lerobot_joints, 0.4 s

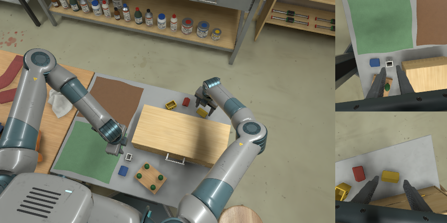R joints 79 30 -109 67 -90 64 -118, 711 -266 62, 0 0 -100, -41 -91 0, 74. L joints 93 20 -120 136 -110 68 30, 364 73 163, 0 0 -100, 100 1 0, 31. Torso joints 838. Base. Camera 137 -209 1265, 39 10 -92, 26 -97 0
{"right_j1.pos": 79.0, "right_j2.pos": 30.1, "right_j3.pos": -108.5, "right_j4.pos": 66.8, "right_j5.pos": -89.7, "right_j6.pos": 64.0, "right_j7.pos": -117.7, "right_grip.pos": 58, "left_j1.pos": 92.9, "left_j2.pos": 19.8, "left_j3.pos": -120.0, "left_j4.pos": 136.2, "left_j5.pos": -110.3, "left_j6.pos": 68.5, "left_j7.pos": 30.4, "left_grip.pos": 24, "t1.pos": 838.1, "forward.pos": 0.0, "left.pos": 0.0, "turn_left.pos": 0.0}

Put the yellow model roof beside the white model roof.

{"right_j1.pos": 76.6, "right_j2.pos": 28.6, "right_j3.pos": -108.5, "right_j4.pos": 63.6, "right_j5.pos": -90.1, "right_j6.pos": 62.3, "right_j7.pos": -119.0, "right_grip.pos": 58, "left_j1.pos": 92.9, "left_j2.pos": 19.8, "left_j3.pos": -120.0, "left_j4.pos": 136.2, "left_j5.pos": -110.3, "left_j6.pos": 68.5, "left_j7.pos": 30.3, "left_grip.pos": 24, "t1.pos": 838.1, "forward.pos": 0.1, "left.pos": 0.1, "turn_left.pos": 0.0}
